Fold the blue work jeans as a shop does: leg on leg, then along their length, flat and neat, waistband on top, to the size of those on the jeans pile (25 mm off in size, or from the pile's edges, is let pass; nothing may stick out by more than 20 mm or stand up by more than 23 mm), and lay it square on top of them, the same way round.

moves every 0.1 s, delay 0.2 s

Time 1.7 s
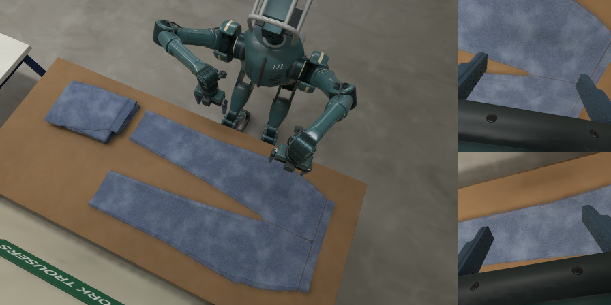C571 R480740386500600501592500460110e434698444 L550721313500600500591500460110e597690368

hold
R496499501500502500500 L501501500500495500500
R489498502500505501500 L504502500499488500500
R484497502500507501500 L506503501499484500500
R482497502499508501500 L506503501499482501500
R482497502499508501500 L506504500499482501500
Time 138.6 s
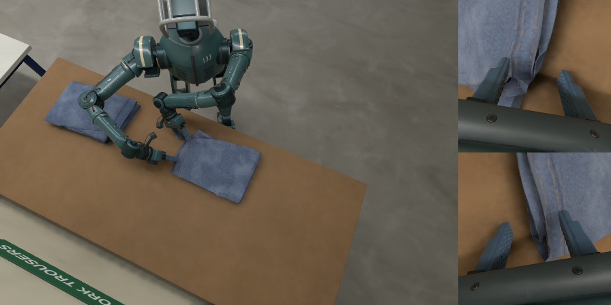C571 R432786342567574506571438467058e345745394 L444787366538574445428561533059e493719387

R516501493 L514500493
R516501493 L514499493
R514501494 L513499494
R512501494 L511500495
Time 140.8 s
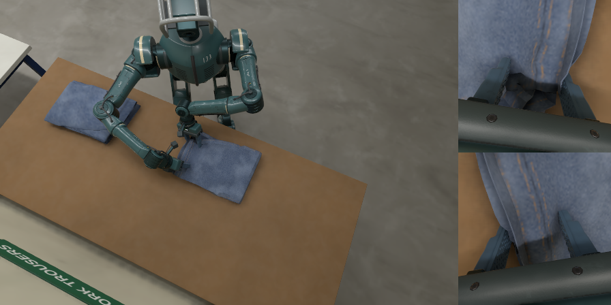C571 R444790337538590520587472460058e367739377 L455791361509590458413528540058e522722384

R499504500 L501503500501500502500
hold
hold
R500503499499500498495 L502502499500500498496
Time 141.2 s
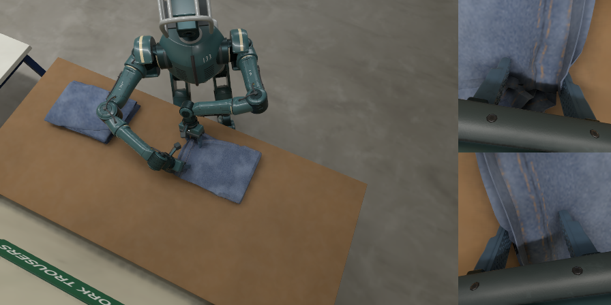C571 R444790337533592522589479459058e372738376 L455791361503592460411521541058e527724384

R501503499498500497500 L502502499499500496493
R502503499498500497494 L502503499499500496500
R502503499499500497500 L503503499499500497494
R502503499499500497496 L503502498499500498500
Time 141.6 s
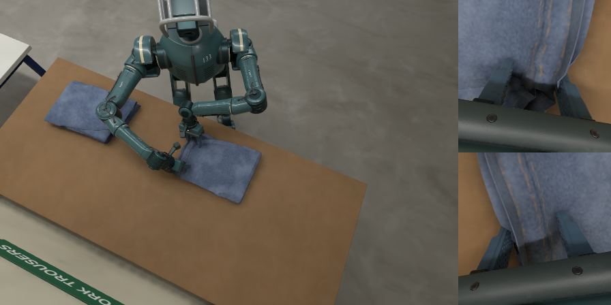C571 R445790336535591521588475460050e371738376 L456791361506591459412525541051e526724384

R502503499499500497493 L503502499499500497496
R502503498499500497500 L503503499
R502503498499500497495 L503503499500499497495
R502503498499500497500 L504503499499499496500
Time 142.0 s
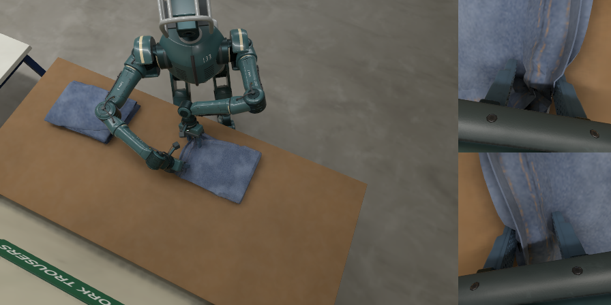C571 R445790336538590520587472460043e370739377 L456791360509590457413528540043e525723384

R502503499498500497495 L504503499499500496494
R503503499498500496500 L504502499499500496500
R503503499498500496495 L504502498499500496494
R503503498498500496500 L504503498498499495500
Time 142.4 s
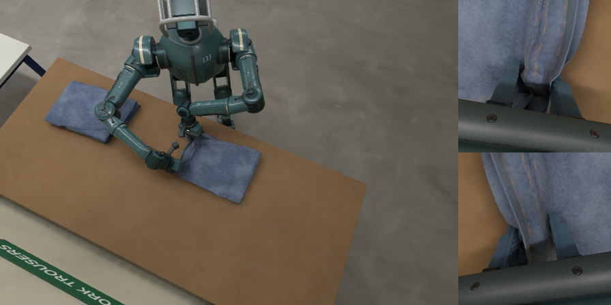C571 R446790336542589518586467461036e369740377 L457791360513589456414532540036e523723384

R502503498498500495494 L504503498498499494495
R502503498498500494500 L504503498498500494500
R502503498497500494495 L504503499498500494493
R503503498496500494500 L504503498497499493500
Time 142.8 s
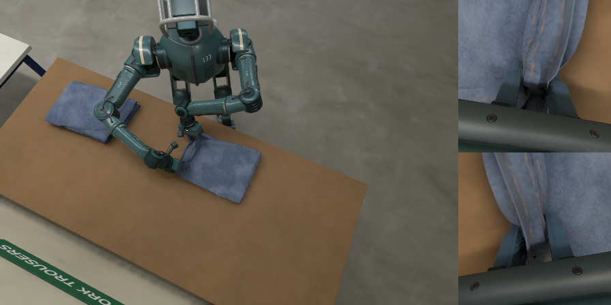C571 R447790335548586516583461461028e367741378 L458791359519586453416539539029e520722384

R502503498496500494500 L504504498497499493500
R502503498498500495500 L504504499498500495500
L503503499500500497500
R502504498500501499496 L503503499501499499496
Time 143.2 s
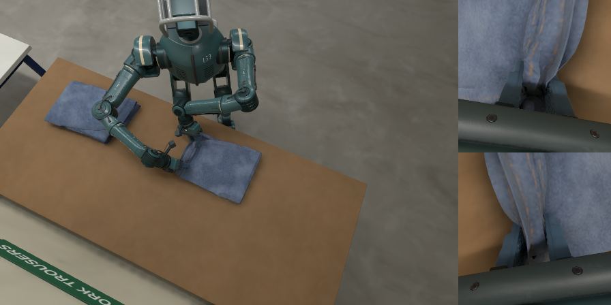C571 R448790335555583512580453463025e363743380 L459791359526582449420548537025e516721384

R502504499499501499509 L502503499501499499509
hold
R500504499500500500500
hold
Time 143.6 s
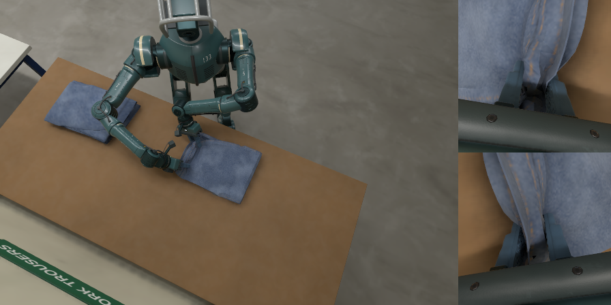C571 R448790335556582511579451463025e363744380 L459791359527582449421548537025e515720384

hold
R500501499 L500501499500500500500
hold
hold
L501501500
hold
R500501500500500500493 L501501500500500500493
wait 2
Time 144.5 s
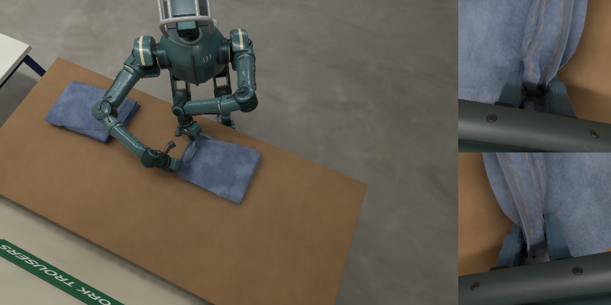C571 R448790335556582512579451463025e363744380 L459791359526582449420548537025e515720384

R500501499500500500493 L501502500501500499493
hold
hold
hold
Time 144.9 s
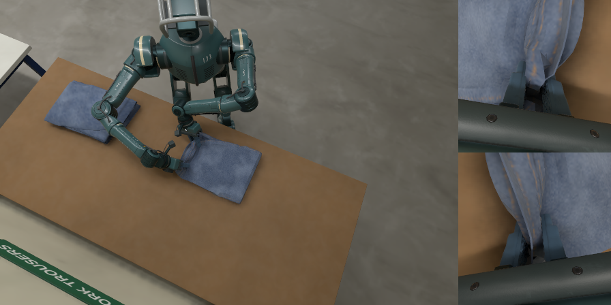C571 R448789335556582512579451463018e363744380 L459790359526582449421548537019e515720384

R500501499500500500493 L500503500500500500493
R500501499500500500504 L500503500500500500504
R500502499500500500504 L501503501501500500504
hold
hold
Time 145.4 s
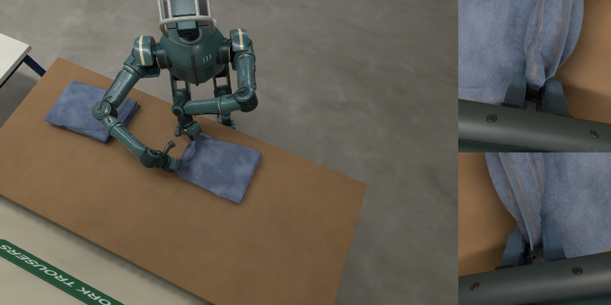C571 R448789335556582512579451463017e363744380 L459790359526582449421549537018e515720384

hold
R499498500500500501500 L500500501501499500500
R498493500 L500496502501499499500
R499488499499501501500 L501491502
R500484499499500499500 L501486501500500498500
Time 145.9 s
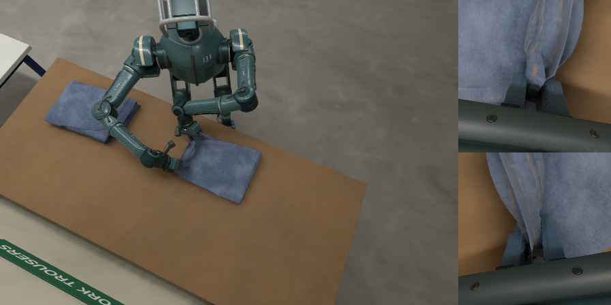C571 R448789335556582512579451463017e363744380 L459790359527582449420548536018e515720384

R502481499499500499500 L502482500500500498504
R502477498 L503478499
R504475497 L504476499
R504474497 L504474499
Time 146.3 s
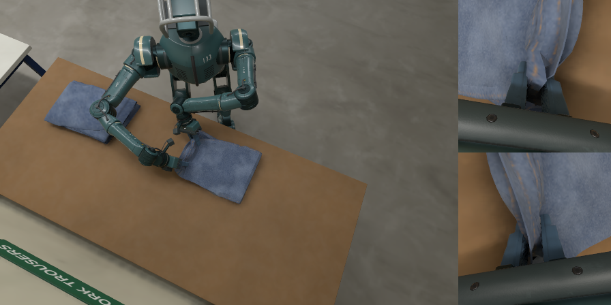C571 R448782335556582511579451463016e362741380 L459784359528582449422550537016e516717384

R505474497 L505474499
R505474497 L505475499
R505477497 L505478499
R504482498 L504482499
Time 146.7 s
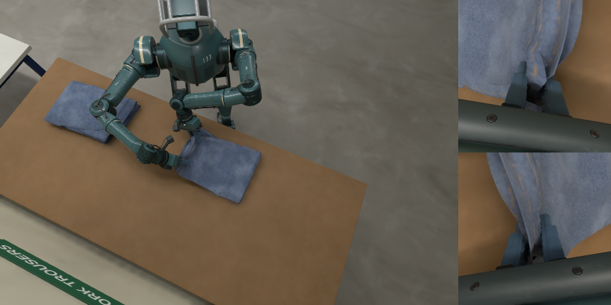C571 R450771334556582511579451463016e364737379 L461773358528581449422550537016e519712386

R502489498 L503489499
hold
hold
hold
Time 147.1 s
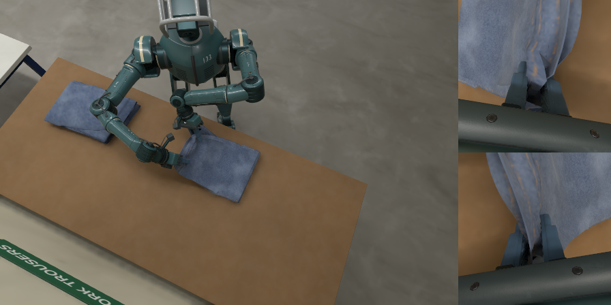C571 R452765333556582511579451463016e367734378 L463767357528582450422550537016e521708388

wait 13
R503492499500500500490 L503493501500500500490
R507485498 L507485500
R510478497 L511478498
R512476494 L512475496
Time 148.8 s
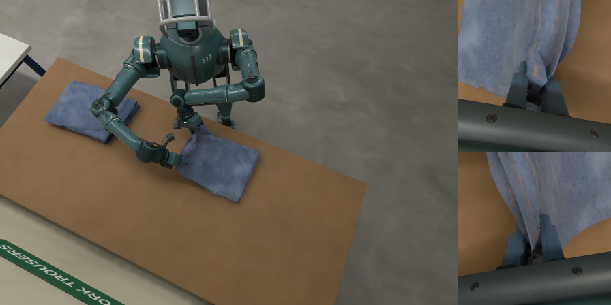C571 R453764333556582511579451463015e367733378 L464765357528582449421550537015e522708388

R514473492e517483496 L514473494
R515471491 L516471493
R516470492 L517471493e514484512
R516471491 L517470493e513477516
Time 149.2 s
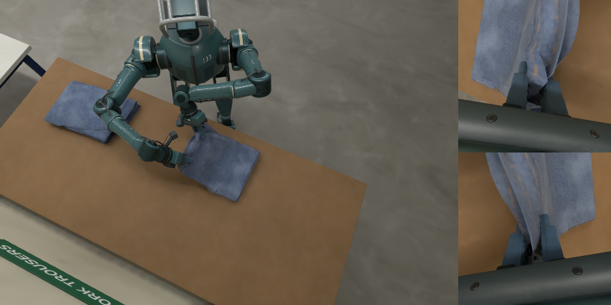C571 R458753331556582511579451463015e374728376 L469755355528582450421550537015e527704391

R516472491 L517471493e512480515
R516473491 L517473493500499500500e512487512
R514477492 L514477494
R511480494 L512479495
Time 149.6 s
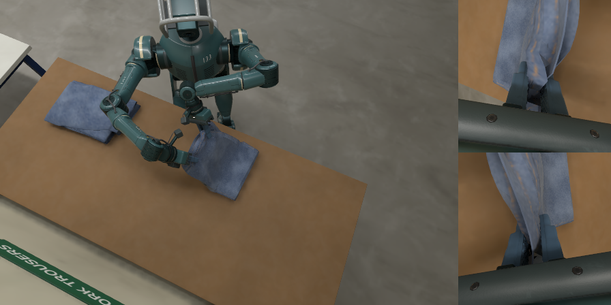C571 R465742328556582512579451464015e384721374 L476744352528582449421550537015e533696396

R507484495 L509483497
R504489497 L506488498
R502494498 L503493500
hold
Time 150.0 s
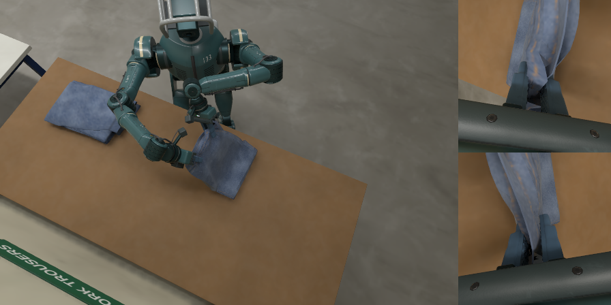C571 R470734326556582511579451464015e393716374 L481736349528582450421549537015e537694399

hold
hold
R499498499 L500497500
R499494499e498494500 L500493500e499494500
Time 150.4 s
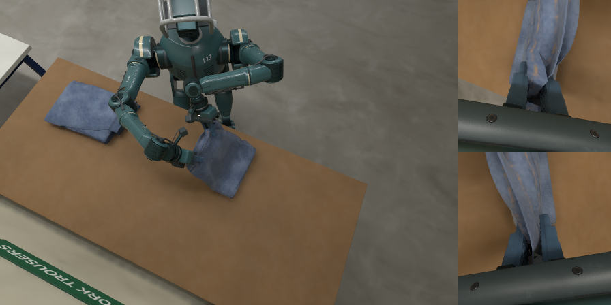C571 R470734326556582511579451464015e395716374 L481735349528582450421549537015e537694400

R499487499e498488500 L500487501e499487500
R498481499e498481500 L500481501e499480500
R499477499e499478500 L500476501e499477501
R499471499e501474501 L500470501e499474502
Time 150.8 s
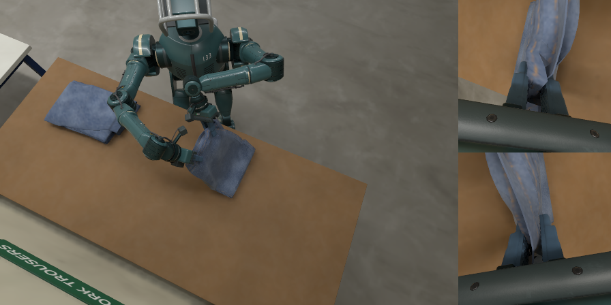C571 R470730326556582511579451464015e395713374 L481732349528582450421549537015e537691400

R499472500e501475501 L500471501e498475502
R499475499e499477501 L500475501e499477501
R499479499e498479500 L500478501e499478500
R499477499e499478500 L500476501e499477500
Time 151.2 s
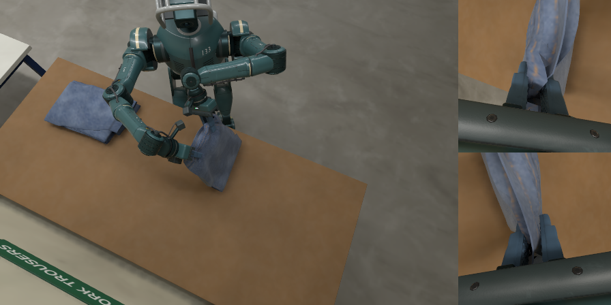C571 R470719326556582511579451464015e396703374 L481721349528582450421549536015e537681400

R499477499e499478500 L501476501e499477500
R499476499e499477500 L501475501e499476501
R499477499e499477500 L501476500e499476501
R499477499e498478500 L500476501e499477500
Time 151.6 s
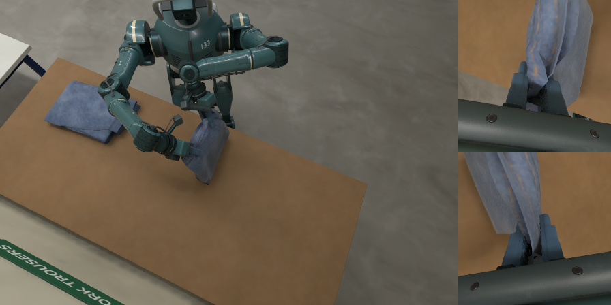C571 R470709326556582511579451464015e396693374 L481711349528582450421549537015e537672400

R499478499e498478500 L500477501e499477500
R499478499e498478500 L500477501e499477500
R499480499e497480500 L500479501e499477500
R499485499e496483499 L500484501e499481499
